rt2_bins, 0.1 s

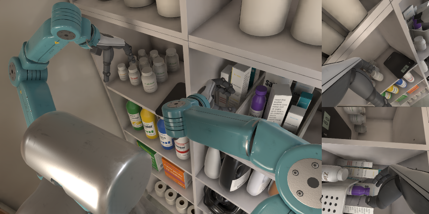R 444 -57 1655, 63 -51 -58, 74 62 26, 39, tips 15 20 124, 21 74 125, 4 75 125. L 330 269 1720, -3 3 -100, -100 -6 3, 96, tips 15 12 123, 21 -106 124, 4 -106 125. Camera 0 -256 2135, 47 52 -71, 64 -76 -13

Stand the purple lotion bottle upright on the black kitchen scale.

0 133 128 126 117 123 135 149 128 128 128 128 128 128 128 128 128 128 128 128 128 128 128 0 128 128 128 128 128 128 128 128 128
